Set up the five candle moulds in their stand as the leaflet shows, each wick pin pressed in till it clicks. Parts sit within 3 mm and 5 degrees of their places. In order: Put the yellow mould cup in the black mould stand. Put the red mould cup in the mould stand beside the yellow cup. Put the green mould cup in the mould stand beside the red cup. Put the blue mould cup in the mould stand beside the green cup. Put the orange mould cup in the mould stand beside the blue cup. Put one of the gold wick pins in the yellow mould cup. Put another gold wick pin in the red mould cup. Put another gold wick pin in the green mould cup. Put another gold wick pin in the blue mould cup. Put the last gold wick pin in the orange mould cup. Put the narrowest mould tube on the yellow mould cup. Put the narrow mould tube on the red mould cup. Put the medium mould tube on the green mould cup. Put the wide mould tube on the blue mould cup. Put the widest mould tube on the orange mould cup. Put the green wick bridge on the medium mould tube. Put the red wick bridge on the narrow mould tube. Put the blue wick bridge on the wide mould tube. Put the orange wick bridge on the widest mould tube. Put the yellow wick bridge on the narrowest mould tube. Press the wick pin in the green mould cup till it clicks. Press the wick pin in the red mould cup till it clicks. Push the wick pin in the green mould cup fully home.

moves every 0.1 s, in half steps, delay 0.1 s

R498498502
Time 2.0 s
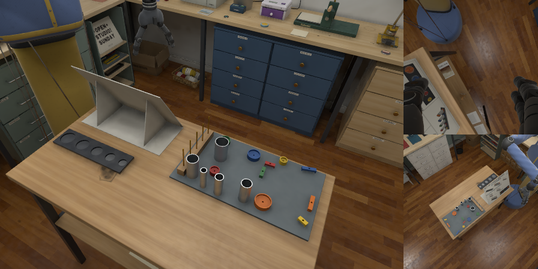C544 R450657562500600500585500553153t500408677i515590678m485590678e387551477

R498492502
R498478502e498484498
R496462501e499468496
R496452501e499458496
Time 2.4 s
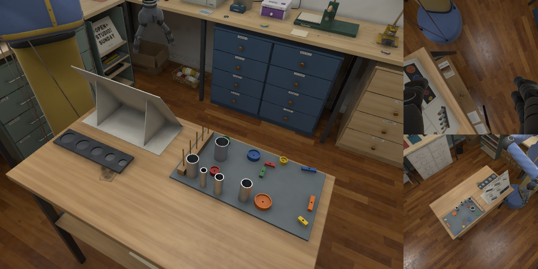C544 R450654562500600500585500553153t500408677i515590678m485590678e387550477

R498448502e498456498
R498456502e498462498
R498464500e498468498
R498470500e499472496
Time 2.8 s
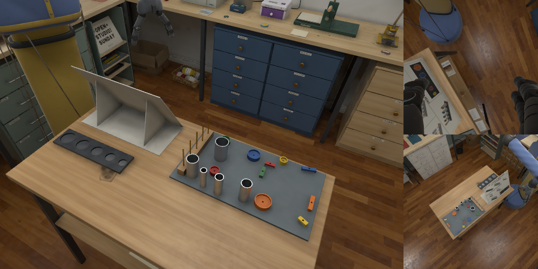C544 R450644562500600500585500553153t500408677i515590678m485590678e387540477

R498466502e499468496
R498470502e500470498
Re499484496
hold
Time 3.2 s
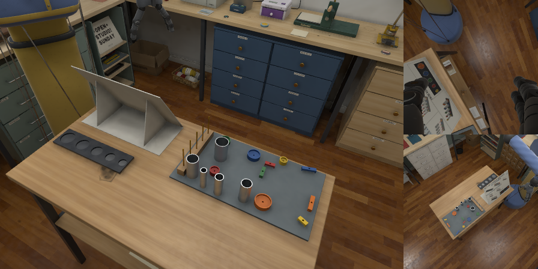C544 R450637562500600500585500553153t500408677i515590678m485590678e387533477

hold
hold
hold
hold
B498505499
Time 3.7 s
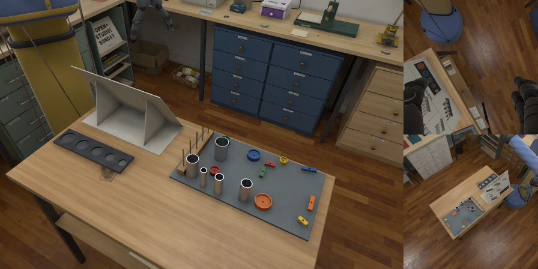C544 R450638562500600500585500553153t500408677i515590678m485590678e387532477

B494513497
B490522496
B486531494
B483538492
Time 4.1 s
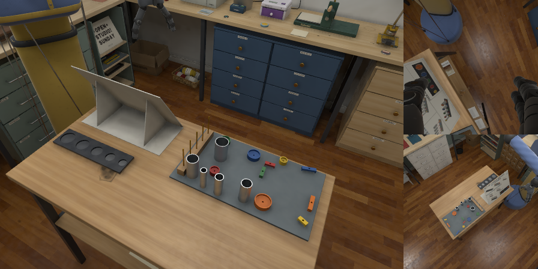C544 R452637565500600501585500553153t500408677i515590678m485590678e390532481

B480545491
B477550490
B475554490
B475557489
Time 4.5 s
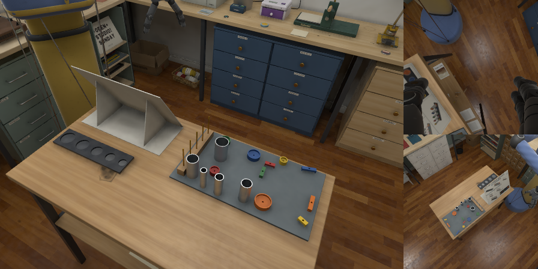C544 R464638580500600500587500550153t500408677i515590678m485590678e399532497

B475558489
B474558489
B475555489
B477551490
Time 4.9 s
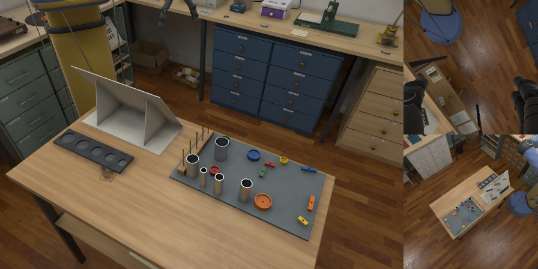C544 R479638597500600500588500547153t500408677i515590678m485590678e411532517

B479546491
B482540492
B485533494
B489525496
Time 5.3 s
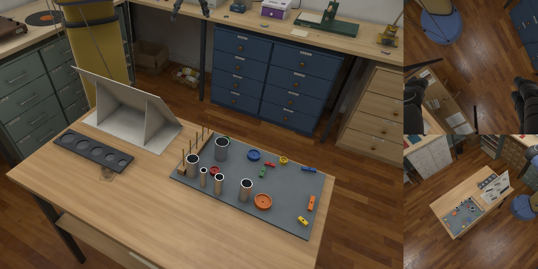C544 R492638611499600500590500545153t500408677i515590678m485590678e421532532

B493515497
B497506499
B502504499
B506506499
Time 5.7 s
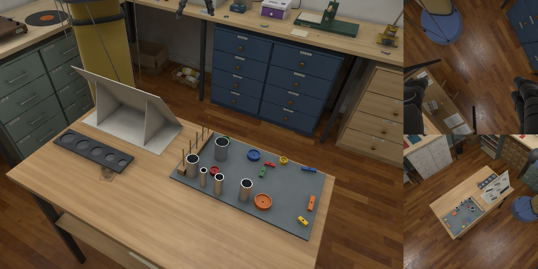C544 R497638617499600500590500544153t500408677i515590678m485590678e425532538

B510511498
B514516497
B519520496
B523525495
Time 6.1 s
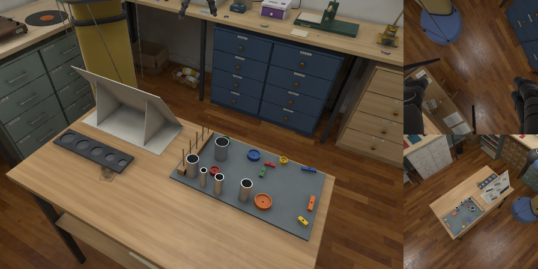C544 R502637613500600501590500543153t500408677i515590678m485590678e431533536

B526529495
B529533494
B533537493
B536540493
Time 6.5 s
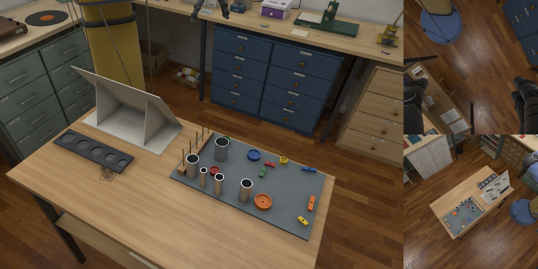C544 R518638606500600500591500542153t500408677i515590678m485590678e445533530

B539543493
B541546492
B542548491
B545551491
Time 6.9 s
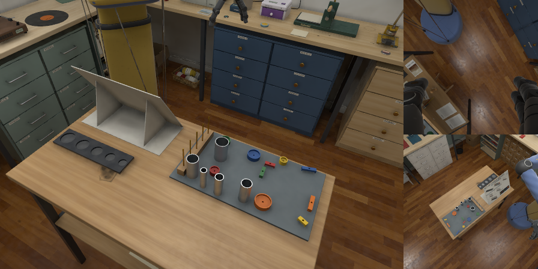C544 R541638596500600500592500540153t500408677i515590678m485590678e466533521

B546552491
B547553491
B547553491
B547553491
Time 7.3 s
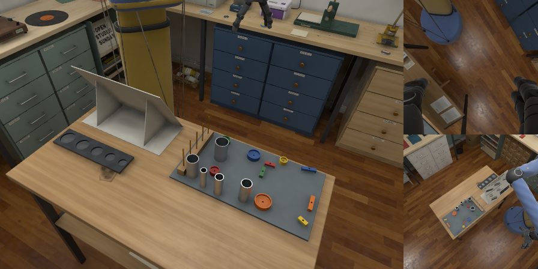C544 R569638582500600500593500537153t500408677i515590678m485590678e492532509

B548553491
B547552490
B545551491
B544550491
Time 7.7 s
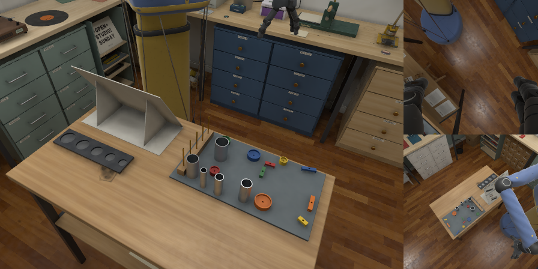C544 R597638567500600500594500534153t500408677i515590678m485590678e518532497

B543548491
B540546492
B538543493
B535539493
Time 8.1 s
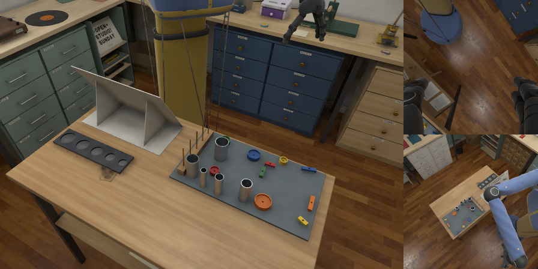C544 R622638553500600500595500532153t500408677i515590678m485590678e541532485

B532536494
B529533494
B525528495
B522524496
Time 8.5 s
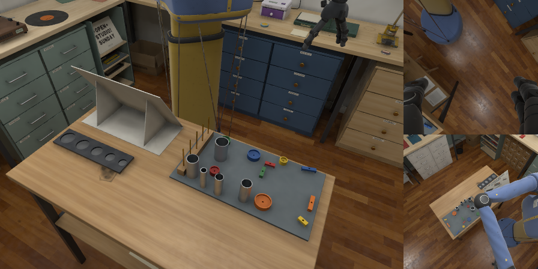C544 R641638541500600501595500530153t500408677i515590678m485590678e558532475

B518520497
B513515497
B509511498
B505506499
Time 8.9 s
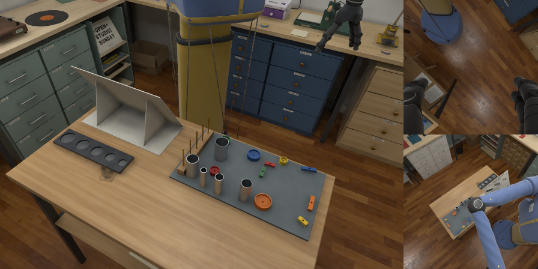C544 R651638535499600501596500529153t500408677i515590678m485590678e568532469

hold
hold
R486506484500498500500t500503500i500497500m500497500e487484490
R477518464500496500500t500512500i500489500m500489500e474460482
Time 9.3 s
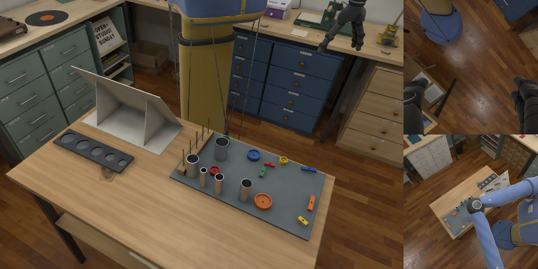C544 R652638534500600500596500529153t500408677i515590678m485590678e570532468

R467526447500492500500i500488500m500488500e463442477
R457530433500488500500t500510499i500489499m500489499e452464465
R450532426500486498500t500508499i500490499m500490499e440494451
R448536424500484498500t500507500i500489500m500489500e438510449
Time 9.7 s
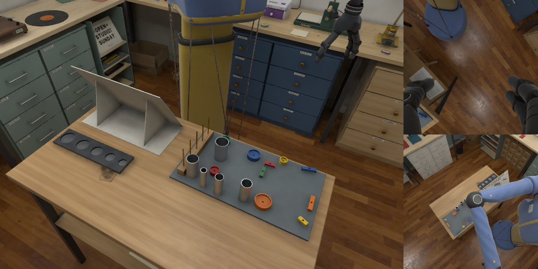C544 R646644523499600500594501535135t500420677i515577678m485577678e563523464

R448536424500482500500t500506500i500488500m500488500e438512451
R448538424500482500500t500506500i500488500m500488500e440512455
R449538428500482500500t500507500i500488500m500488500e439512457
R450536426500480500500t500508500i500488500m500488500e441510461
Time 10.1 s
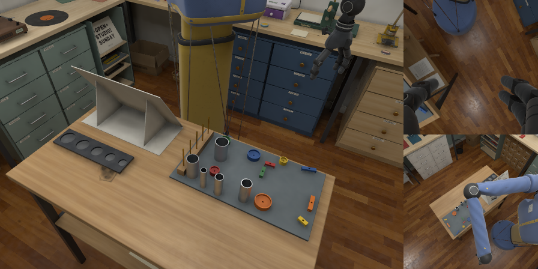C544 R634652506500600500588500547112t500429677i515564678m485564678e549525453

R450536424500478500500t500508500i500488500m500488500
R450536424500478500500t500509500i500488500m500488500
R450538424498478500500t500509500i500488500m500488500
R452538427498478500500t500510500i500488500m500488500e440528467
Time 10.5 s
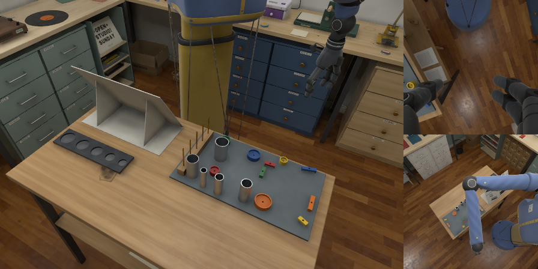C544 R623661488500600501579500561089t500438677i515549678m485549678e536527445

R452536427500478500500t500510500i500488500m500488500
R450538426500480500500t500510500i500489500m500489500
R452538425498480500500t500512500i500495500m500495500
R452538427498480500500t500512500i500496500m500496500
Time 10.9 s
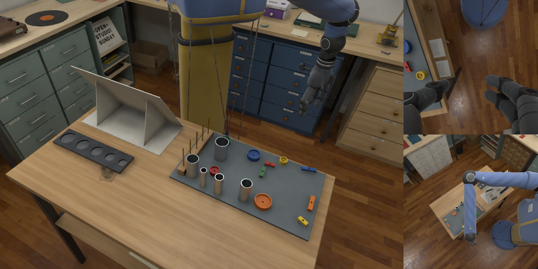C544 R612670471500600501568499574063t500450677i515536678m485536678e522532439

R452536427498480500500t500512500e454510483
R454536427498482500500t500502500i500497500m500497500e458508486
R452536427498484500500t500508498i500491498m500491498e456514486
R452538427500484500500t500502500i500499500m500499500e459514488
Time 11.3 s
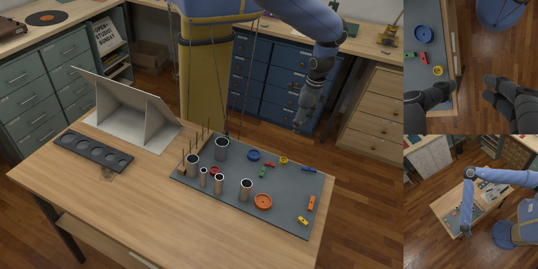C544 R601679454500600500556500583046t500463677i515532678m485532678e511533435

R455534429500488500500t500510498i500495499m500495499e465512491
R458532438498490500500t500501501i500504501m500504501e469518492
R472528456498494500500
R485528476498496500500
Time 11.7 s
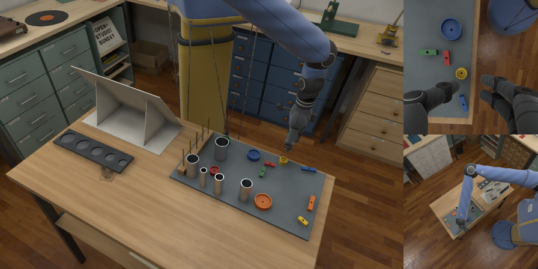C544 R590688438500600501547499588036t500469676i515527677m485527677e503536432

R493518491
hold
hold
hold
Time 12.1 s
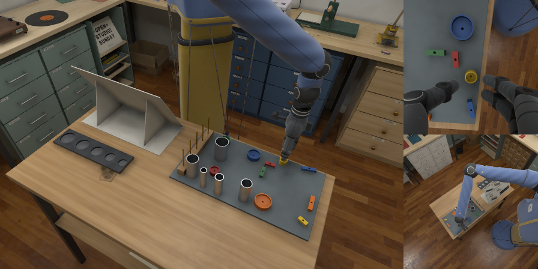C544 R588692434500600500545500589041t500467677i515531678m485531678e501539432

hold
hold
R503496505
hold
hold
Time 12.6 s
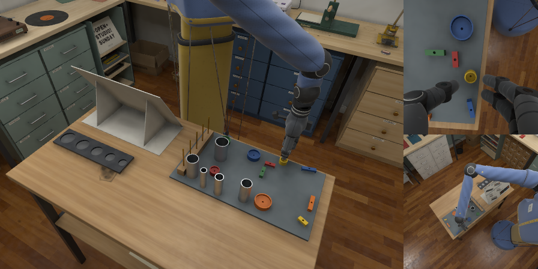C544 R588692434500600500545500589041t500467677i515531678m485531678e501539432

hold
R500516502
R496536499
R494546499
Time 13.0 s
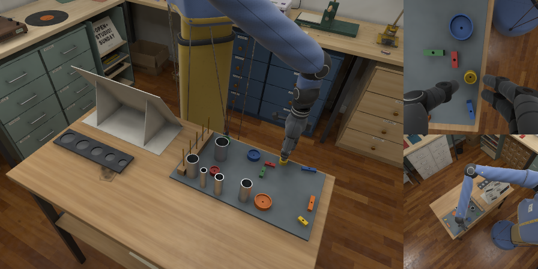C544 R588695435500600500545500589041t500467677i515531678m485531678e502540432

R496544499500500500500
R499536504
R502522502e508518499
R500510502
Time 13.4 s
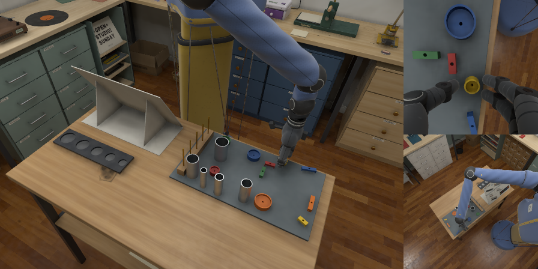C544 R587704434500600500545500589041t500467677i515531678m485531678e502547432

hold
hold
R502498502t500505500i500496500m500496500
Ri500495500m500495500
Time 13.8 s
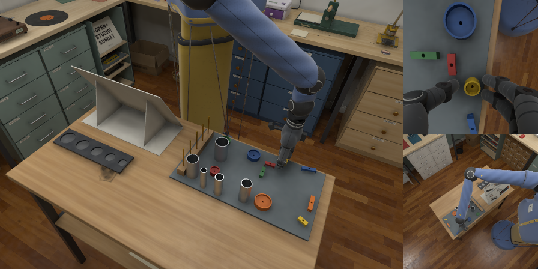C544 R587705434500600500545500589041t500467677i515531678m485531678e503548432

Rt500505500i500495500m500495500
Rt500505500i500495500m500495500
Rt500505500i500495500m500495500
Rt500505500i500495500m500495500
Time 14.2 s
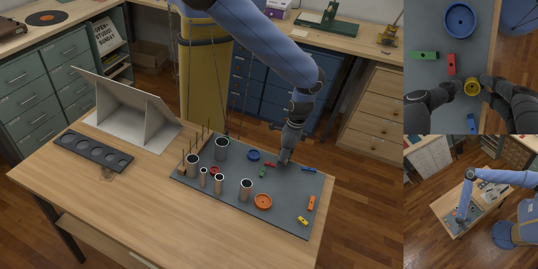C544 R587705434500600500545500589029t500474677i515525678m485525678e503548432

Rt500505500i500495500m500495500
Rt500501500i500495500m500499500
Ri500495500
Rt500505498i500497499m500496499
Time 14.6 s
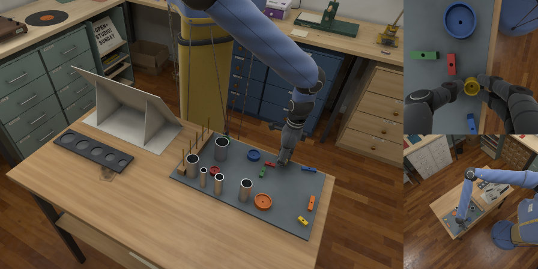C544 R587705434500600500545500589023t500476677i515520678m485523679e503548432

Rt500515495i500492497m500489497
Rt500520492i500489495m500485495
R501494504t500518493
R501476504i500488496m500485495
